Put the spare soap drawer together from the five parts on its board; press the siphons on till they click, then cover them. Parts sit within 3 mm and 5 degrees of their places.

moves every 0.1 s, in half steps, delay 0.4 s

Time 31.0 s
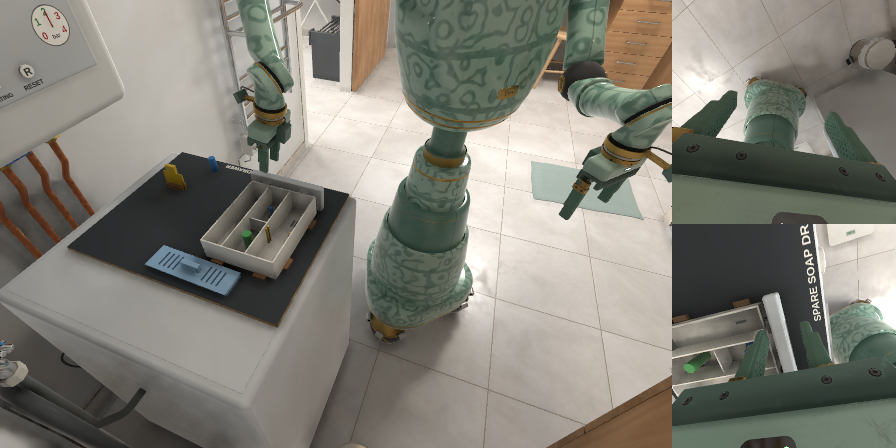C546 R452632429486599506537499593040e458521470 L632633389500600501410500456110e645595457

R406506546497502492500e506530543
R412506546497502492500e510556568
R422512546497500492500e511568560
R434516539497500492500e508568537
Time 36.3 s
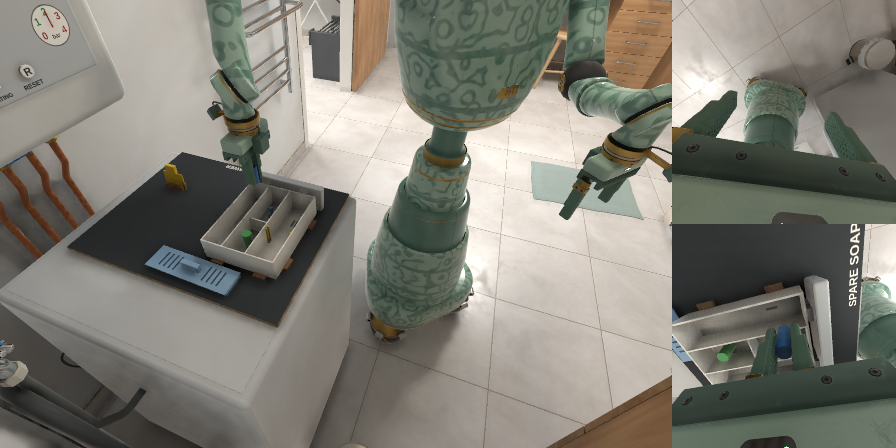C546 R458633405499600500536500593016e454516444 L632633389500600501410500456110e645594457

R500514500
hold
hold
hold
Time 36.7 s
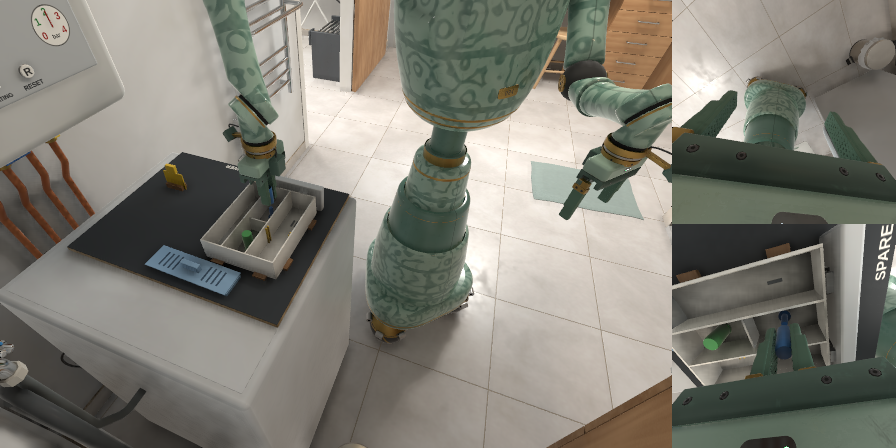C546 R461642402499600499535501594016e454522435 L632633389500600501410500456110e645594457

R498502501
R500506503
R500510503503500500500
R500512503
R498512501500500500500
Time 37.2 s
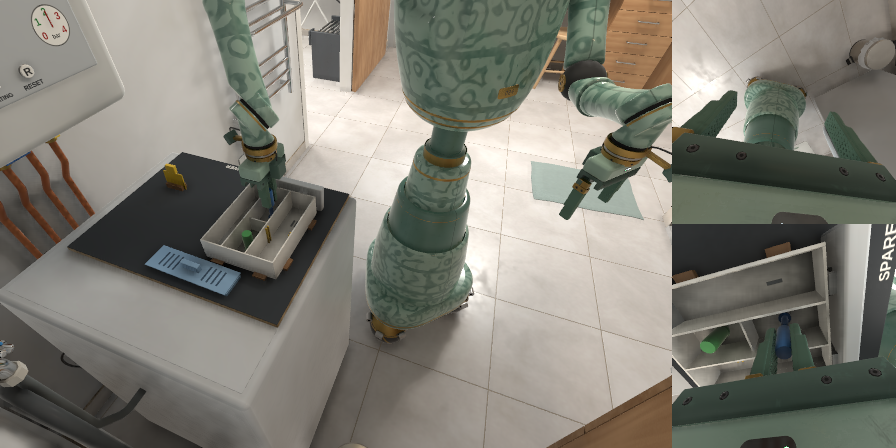C546 R461642402499600499535501594016e454522435 L632633389500600501410500456110e645594457

R500510500e504502479
R500510500e504500479
R501510502e504502479
R501508502e503502485
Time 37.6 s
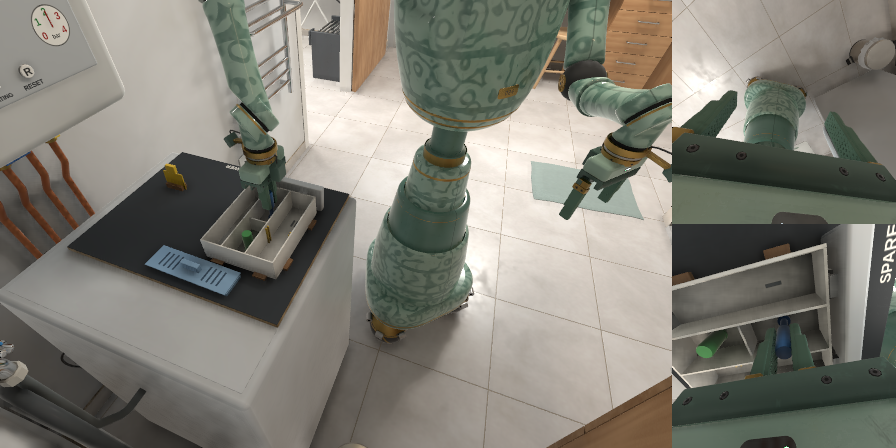C546 R461644402499600501535500594016e454523432 L632633389500600501410500456110e645594457

Re503500490
hold
R500500500
hold
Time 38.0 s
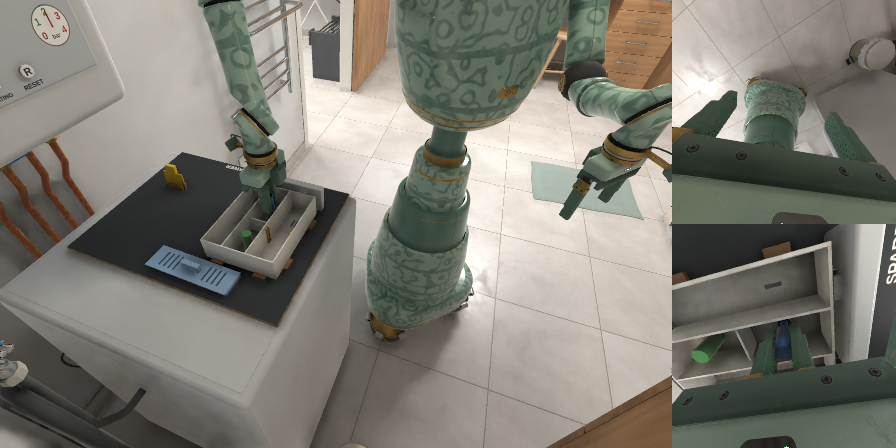C546 R461647402499600500535500593016e455524428 L632633389500600501410500456110e645594457

hold
R500510500
R500522500e508512468
R500526500e510514461
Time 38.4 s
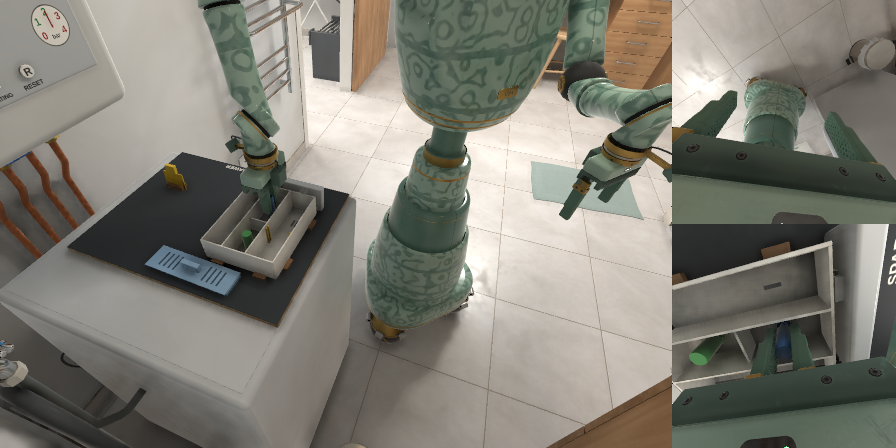C546 R461647402499600500535500594016e455524427 L632633389500600501410500456110e645595457

R501524502e512512463
R500520500
R501522502
R501524502
